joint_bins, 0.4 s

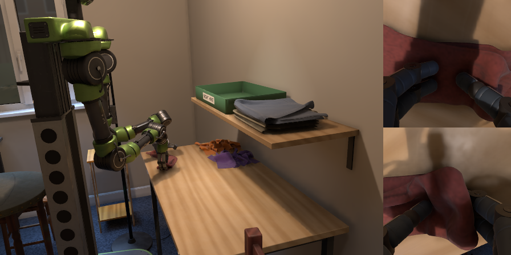R joints -55 4 96 11 -61 163, 341 183 19, 0 1 -100, -34 -94 -1, 24, tips 0 -26 145, 12 15 147, -12 16 147. L joints 23 -12 113 -41 -106 -89, 321 398 22, 0 0 -100, -56 83 0, 20, tips 0 19 146, 12 -18 147, -12 -18 147. Torso joints 608. Base. Camera 322 -1433 670, 11 96 -27, 99 -13 -6

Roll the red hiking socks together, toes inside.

128 129 127 128 128 128 20 128 130 128 128 123 127 128 123 127 128 128 128 128 128 128 41 128 128 128 128 128 128 128 128 128 128 128 128 128
